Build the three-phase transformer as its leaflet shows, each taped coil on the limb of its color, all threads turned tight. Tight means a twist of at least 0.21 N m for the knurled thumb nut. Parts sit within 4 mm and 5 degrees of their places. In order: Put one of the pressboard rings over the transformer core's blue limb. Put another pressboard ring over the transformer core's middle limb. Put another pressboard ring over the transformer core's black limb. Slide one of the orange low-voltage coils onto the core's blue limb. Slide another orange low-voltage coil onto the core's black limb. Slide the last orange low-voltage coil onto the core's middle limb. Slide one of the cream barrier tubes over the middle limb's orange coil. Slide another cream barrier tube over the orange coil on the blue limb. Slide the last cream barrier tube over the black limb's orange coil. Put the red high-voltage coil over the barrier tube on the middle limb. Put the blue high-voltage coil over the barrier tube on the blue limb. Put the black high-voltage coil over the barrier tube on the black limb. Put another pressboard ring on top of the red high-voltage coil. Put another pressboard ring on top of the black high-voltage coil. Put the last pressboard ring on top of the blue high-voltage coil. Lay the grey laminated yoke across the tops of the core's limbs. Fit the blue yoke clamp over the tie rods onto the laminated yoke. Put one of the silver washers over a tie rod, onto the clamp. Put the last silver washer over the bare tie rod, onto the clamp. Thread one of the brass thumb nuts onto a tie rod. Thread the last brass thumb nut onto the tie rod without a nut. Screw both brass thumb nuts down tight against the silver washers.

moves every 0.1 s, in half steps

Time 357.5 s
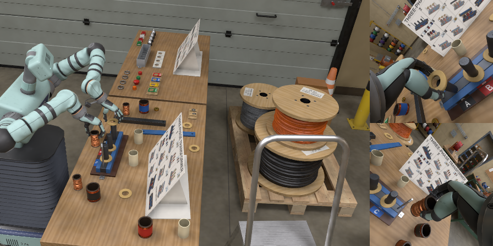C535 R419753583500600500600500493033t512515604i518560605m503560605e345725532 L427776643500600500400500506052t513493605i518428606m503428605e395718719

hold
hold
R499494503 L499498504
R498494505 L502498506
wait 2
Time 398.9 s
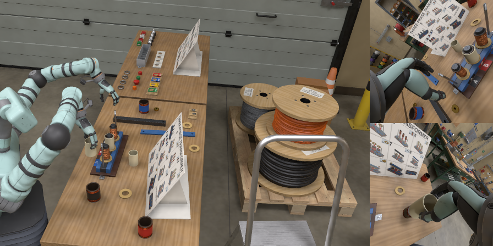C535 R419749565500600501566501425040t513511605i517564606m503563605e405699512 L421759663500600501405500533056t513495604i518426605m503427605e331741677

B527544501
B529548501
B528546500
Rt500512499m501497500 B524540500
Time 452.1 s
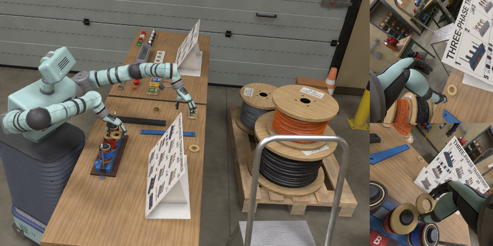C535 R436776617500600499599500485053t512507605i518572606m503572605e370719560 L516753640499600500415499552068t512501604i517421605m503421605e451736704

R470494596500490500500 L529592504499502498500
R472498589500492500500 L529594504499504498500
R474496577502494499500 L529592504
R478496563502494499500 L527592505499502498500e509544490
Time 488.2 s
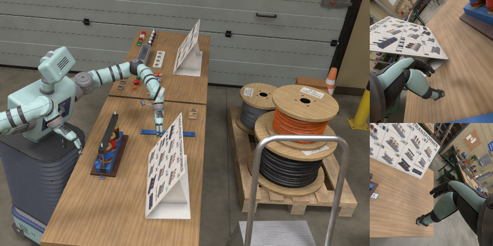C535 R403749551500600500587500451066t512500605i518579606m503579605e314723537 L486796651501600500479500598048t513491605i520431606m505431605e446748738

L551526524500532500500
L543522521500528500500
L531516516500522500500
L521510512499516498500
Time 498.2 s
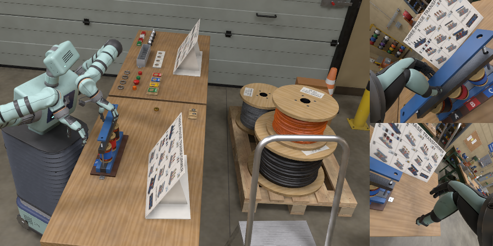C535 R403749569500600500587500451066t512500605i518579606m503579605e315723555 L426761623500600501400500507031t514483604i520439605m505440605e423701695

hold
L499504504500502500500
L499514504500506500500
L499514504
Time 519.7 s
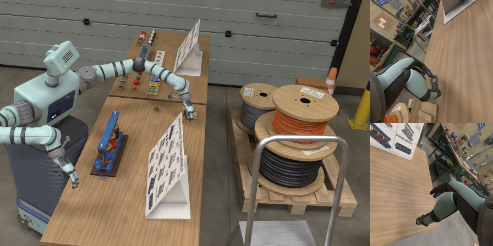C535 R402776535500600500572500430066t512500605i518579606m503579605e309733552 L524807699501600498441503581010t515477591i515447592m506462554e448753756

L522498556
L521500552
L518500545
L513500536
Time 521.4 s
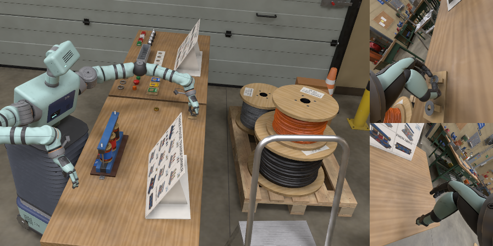C535 R402776535500600500572500430066t512500605i518579606m503579605e309733551 L532811717501600498441503581010t515477591i515447592m506462554e449759755

Lt500498499i500503499
Lt499500500i500501500
Lt500501500i500499500
Lt500502500i500498500
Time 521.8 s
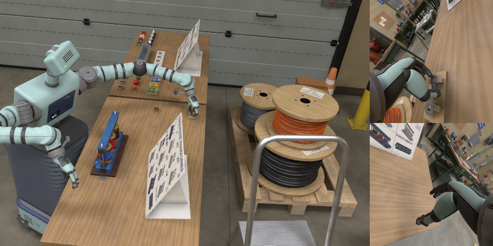C535 R402776535500600500572500430066t512500605i518579606m503579605e309733551 L532811717501600498441503581010t515477591i515447592m506462554e449759755

Lt500503500i500497500
Lt499508501i499492500m500501504
Lt499506500m500500505
Lm500500505
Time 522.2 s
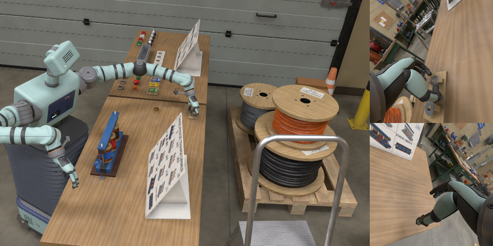C535 R402776535500600500572500430066t512500605i518579606m503579605e309733551 L532811717501600498441503581020t514484591i514439592m506463557e449759755

Lt500500499m500500504
Li499499500m500501504
hold
hold
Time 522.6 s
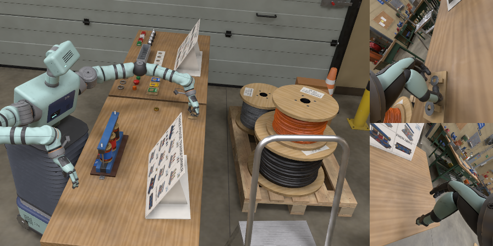C535 R402776535500600500572500430066t512500605i518579606m503579605e309733551 L532811717501600498441503581021t514484590i514438592m506464562e449759755

L496496501502500499500
L496498499503500503500
L496500499503500503500
hold
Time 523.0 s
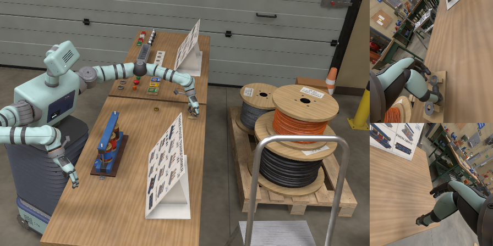C535 R402776535500600500572500430066t512500605i518579606m503579605e309733551 L531811717500600500441500581021t514484590i513437592m505464562e449759754

L496498499
hold
hold
hold
L497498499t501495500i501505500
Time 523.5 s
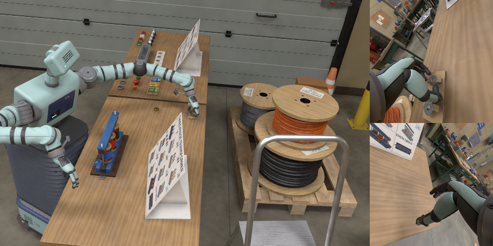C535 R402776535500600500572500430066t512500605i518579606m503579605e309733551 L531811717500600500441500581021t514484590i513437592m505464562e449759754

hold
Lt500496500i501505499
Lt500498500i501505500
Li500505500
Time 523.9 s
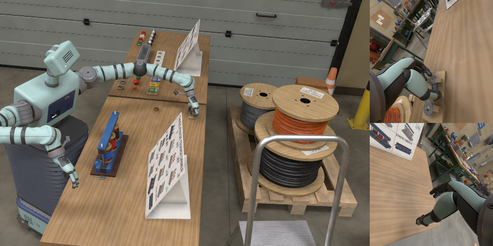C535 R402776535500600500572500430066t512500605i518579606m503579605e309733551 L531811717500600500441500581012t514479590i515445592m505464562e449759754

Lt500498500i500505500
Lt500497500i500505500
Lt500499500i500501500
L496498501t500499499i500502498m500500499
Lt500497499i501504498m500500497
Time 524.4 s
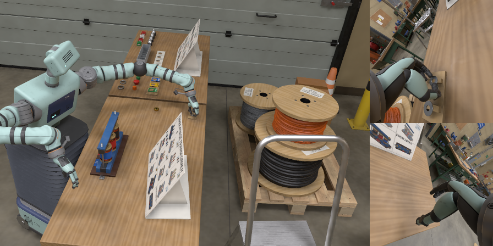C535 R402776535500600500572500430066t512500605i518579606m503579605e309733551 L531811717500600500441500581010t514478590i515447592m506464562e449759754

L498496501
L498490501m500500497
L496484499m500500497
L496480499t500497498
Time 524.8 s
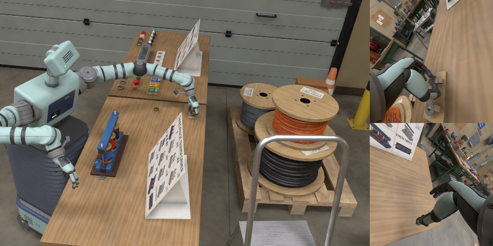C535 R402777535500600500572500430066t512500605i518579606m503579605e309733551 L531810717500600500441500581009t514477591i515448592m506464559e449758755

L496476501m500500497
L498474501
L497482499
Lm500499498
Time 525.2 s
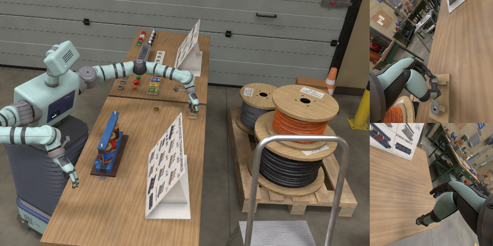C535 R402776535500600500572500430066t512500605i518579606m503579605e309733551 L531806717500600500441500581008t514476591i515448592m506463555e449756755

hold
hold
L483490483
L466484463
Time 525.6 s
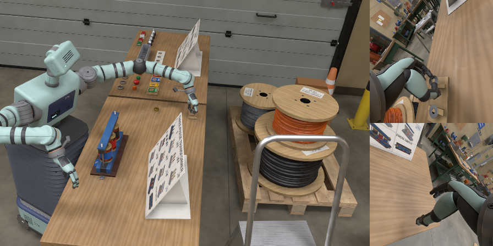C535 R402777535500600500572500430066t512500605i518579606m503579605e309733551 L530806715500600500441500581009t514476591i515447592m506462554e448755756

L451478447500498500500
L441474436
L434474428
L433472424
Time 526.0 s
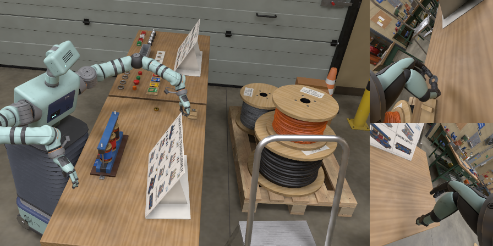C535 R402776535500600500572500430066t512500605i518579606m503579605e309733551 L516800699500600500440500580008t514476590i515448592m506462554e445750761

L432472422498498501500
L432472422
L433470424
L433472424501498502500
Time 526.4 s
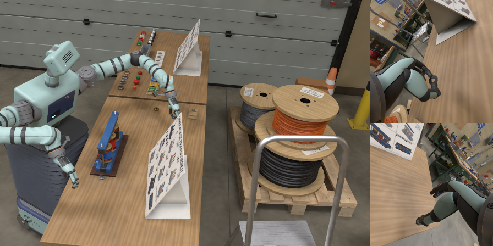C535 R402776535500600500572500430066t512500605i518579606m503579605e309733551 L502795682500600500439500579008t514476590i515448592m506462554e444745761

L432472422
L432472422
L433472424t500497499i500505498e517482460
L433472424498498501500e517480453
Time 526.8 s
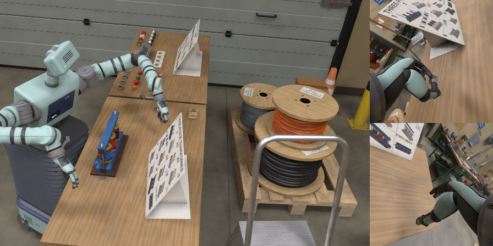C535 R402777535500600500572500430066t512500605i518579606m503579605e309733551 L487789664500600500438500579008t514476590i515448592m506462554e447742754

L433472424e517482447
L433472424
L433472424
L433474424500498500500
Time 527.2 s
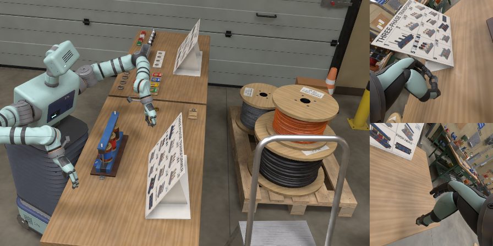C535 R402777535500600500572500430066t512500605i518579606m503579605e309733551 L472783647500600500438500578008t514476591i515448592m506462554e450737741

L433472424
L433472424
L433472426498498501500
L433472426
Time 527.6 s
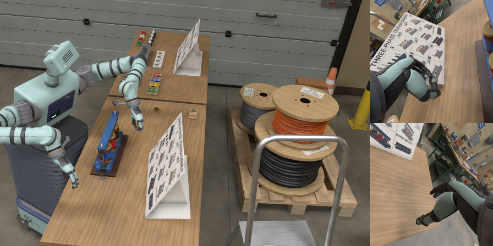C535 R402777535500600500572500430066t512500605i518579606m503579605e309733551 L458778629500600500436500577008t514476591i515448592m506462554e451732724

L433472424e482468413
L433472426e475468413
L433472426499498498500e474480414
L433470426e467482414
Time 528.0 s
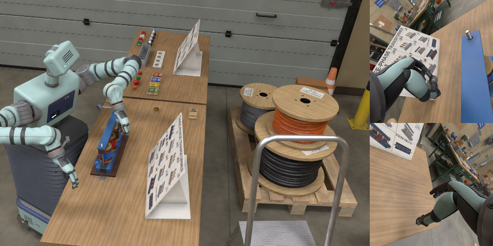C535 R402777535500600500572500430066t512500605i518579606m503579605e309733551 L443772611500600501436500576008t514476591i515449592m506462554e446725705

L433472426498498501500
L434472428
L440474434
L448478444
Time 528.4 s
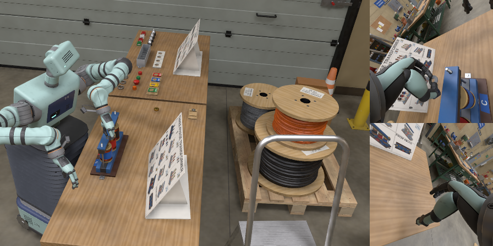C535 R402777535500600500572500430066t512500605i518579606m503579605e309733551 L429767595500600501435499576008t514476591i515449592m506462554e436722687

L459482457
L473486471497498499500
L487492488
hold
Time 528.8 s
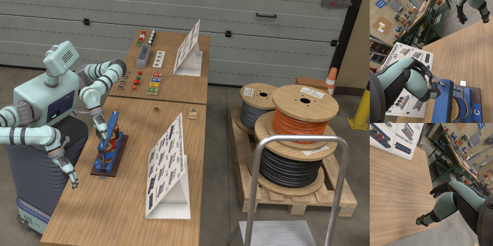C535 R402777535500600500572500430066t512500605i518579606m503579605e310733551 L424765589500600500434500575008t514476591i515449592m506462554e430721680

hold
hold
L499496503
hold
L499504503
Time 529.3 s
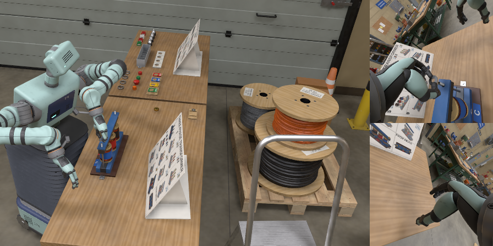C535 R402777535500600500572500430066t512500605i518579606m503579605e309733551 L425765589500600500434500575008t514476591i515449592m506462554e430721680

L497520503
L497524503
L499518504
L499512504
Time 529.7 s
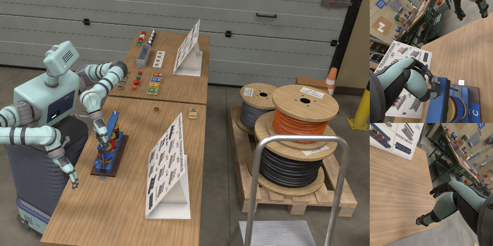C535 R402777535500600500572500430066t512500605i518579606m503579605e309733551 L424770589500600500434500575008t514476591i515449592m506462554e431723680

L499510503
L499516503
L499520503
L499516503
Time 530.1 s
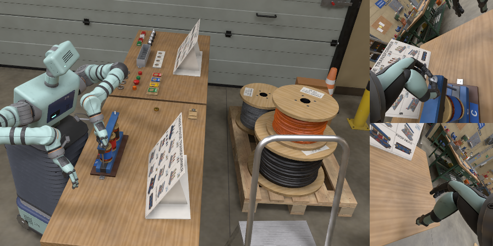C535 R402777535500600500572500430066t512500605i518579606m503579605e309733551 L424775589500600500434500575008t514476591i515449592m506462554e432725679

L499506503
hold
hold
hold
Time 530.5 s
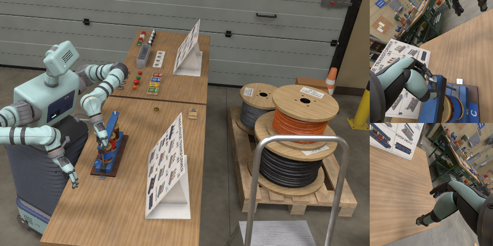C535 R402777535500600500572500430066t512500605i518579606m503579605e310733551 L424775589500600500434500575008t514476590i515448592m506462554e432725679

Lt501498499i501503499m500500501
L499498503t500502500i500498499m500501504
Lt500507501i499491500m500500505
Lt500507500i499489500m500500505
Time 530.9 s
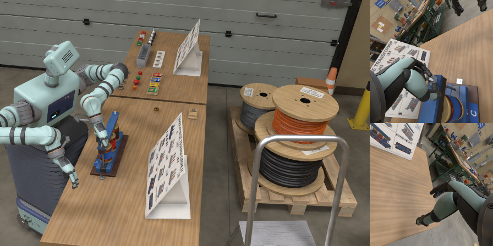C535 R402777535500600500572500430066t512500605i518579606m503579605e310733551 L424775589500600500434500575014t514479591i515444591m506463558e432725679

Lt500506500i499490500m500500505
Lt500504500i499493500
Li499497500
Lt500501500i500501500m499500502
hold
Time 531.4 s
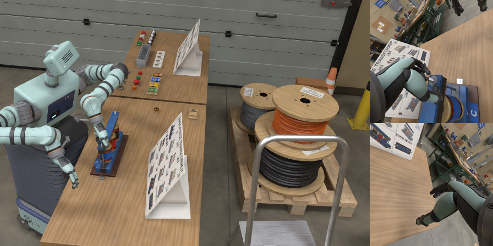C535 R402777535500600500572500430066t512500605i518579606m503579605e309733551 L424775589500600500434500575022t514484591i514436591m505463562e432725679

L499496503
L502484506
L504466511
L512464521
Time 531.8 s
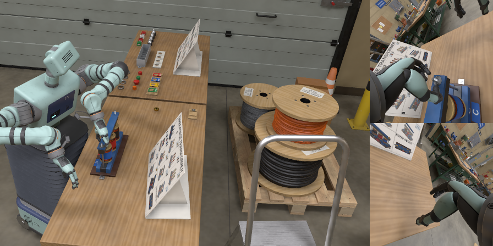C535 R402777535500600500572500430066t512500605i518579606m503579605e309733551 L425771591500600500434500575022t514484591i514437591m505463563e432723680

L523476534
L535488549m501500499
L548502564
L556510573501502502500
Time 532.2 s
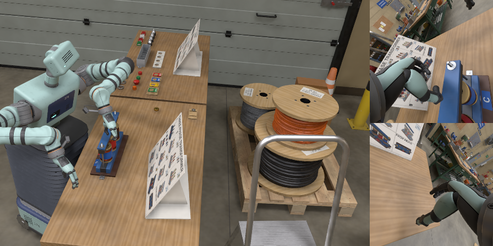C535 R402777535500600500572500430066t512500605i518579606m503579605e310733551 L434770602500600499434501576022t514484591i514437591m505463562e438722691

L559514581
L561516582502502499500
L561516582
L561516582
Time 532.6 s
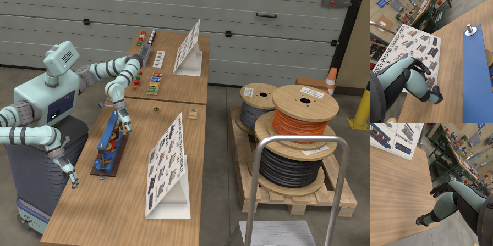C535 R402777535500600500572500430066t512500605i518579606m503579605e309733551 L448774620500600499436501577022t514484591i514437591m506463562e447726710

L561518582
L561518582503502501500
L561518580e507522580
L561518580500502500500
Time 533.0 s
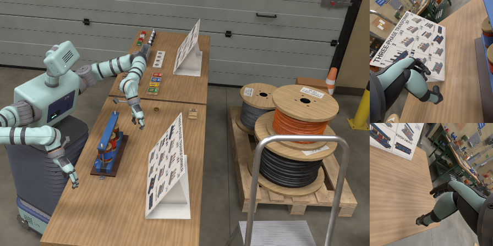C535 R402777535500600500572500430066t512500605i518579606m503579605e309733551 L462779638500600500436500577022t514484591i514437591m506463562e450731729

L561516582
L561516582
L561518580
L561518580502502499500
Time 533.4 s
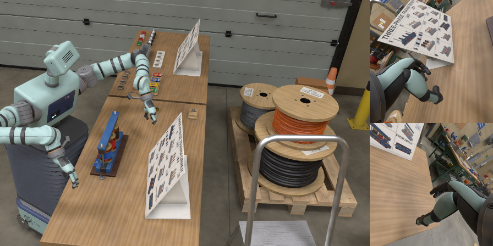C535 R402776535500600500572500430066t512500605i518579606m503579605e309733551 L475783656500600499437500578022t514484591i514437591m506463562e448737746

L561518580
L561516580
L561516580500500500500
L559518581
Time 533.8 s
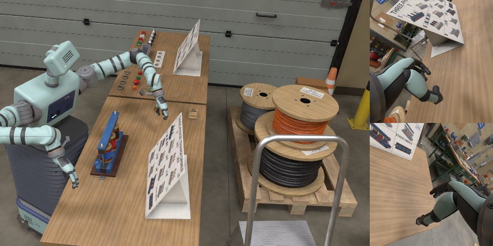C535 R402776535500600500572500430066t512500605i518579606m503579605e309733551 L489788674500600500438500578022t514484591i514437591m506463562e444741759

L559518581500502500500e485506529
L560516578
L560516578
L561518580
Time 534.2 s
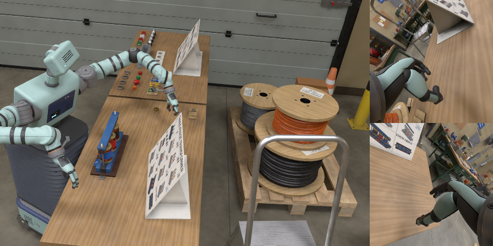C535 R402777535500600500572500430066t512500605i518579606m503579605e309733551 L503792692499600499439500579022t514484591i514437591m506463562e440743765

L561518580502502499500
L561518580
L561516580
L560516578
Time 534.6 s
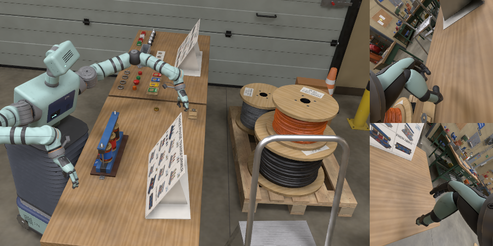C535 R402776535500600500572500430066t512500605i518579606m503579605e309733551 L517797710499600500439500580022t514484591i514437591m506463562e441747766

L558516579499502498500
L556516573
L551514565
L540510554
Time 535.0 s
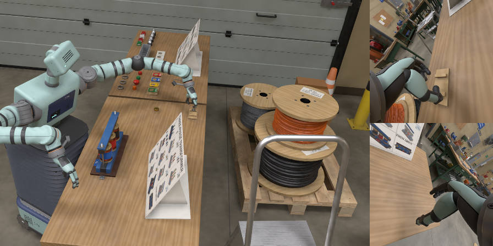C535 R402776535500600500572500430066t512500605i518579606m503579605e309733551 L529801726499600499440501580022t514484591i514437591m506463562e445753761

L529506541504500499500
L517502524
hold
hold
